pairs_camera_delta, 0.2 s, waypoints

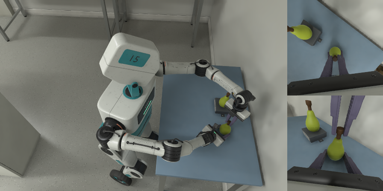R 509 224 1384, 69 -8 71, 57 66 -49, 66. L 514 160 1302, 3 58 81, 60 64 -48, 19. Base. Camera 1294, -3 -58 -81

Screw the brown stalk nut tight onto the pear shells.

R: position x=+0 y=+0 z=+0 rotation rx=-0.1 ry=+0.0 rz=-0.1 grip=-10 | L: position x=+0 y=+0 z=+1 rotation rx=+0.7 ry=+15.4 rz=+21.6 grip=-19 | base forward=+0 left=+0 turn_left=+0.0
